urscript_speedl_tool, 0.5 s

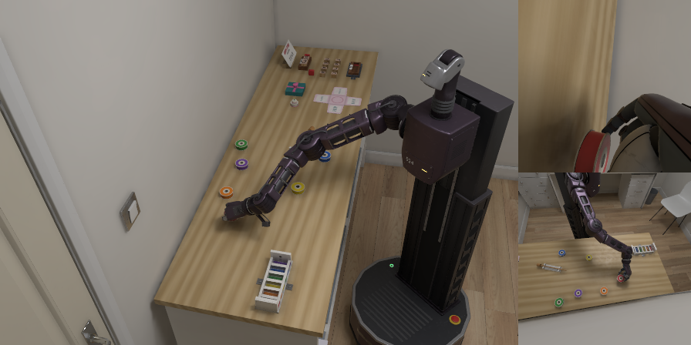R -197 1406 1340, -24 72 65, -94 -2 -34, 32, tips 12 9 104, 13 69 105, 5 37 54, -8 34 49, -17 33 44. Base. Camera 2271, -4 67 74, 100 7 0

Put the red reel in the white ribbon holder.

speedl(in_tool([0.053, 0.000, -0.138, -0.01, 0.62, 0.27]), a=5)
rq_move(201)
set_thumb([0.000, 0.000, 0.000])
set_index([0.000, 0.000, 0.000])
set_middle([0.000, 0.000, 0.000])
set_ring([-0.002, 0.002, -0.002])
set_little([-0.001, 0.002, 0.000])
set_base([0.000, 0.000, 0.000])
